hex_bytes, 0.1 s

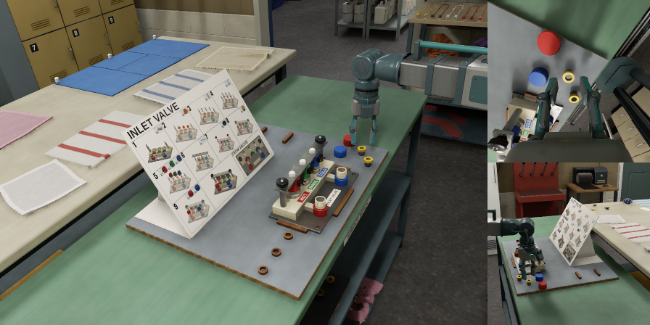R 293 638 1069, 0 100 0, 99 0 -11, 39. Camera 709, -5 54 84, 100 9 0

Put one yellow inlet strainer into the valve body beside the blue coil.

800800831800800800976
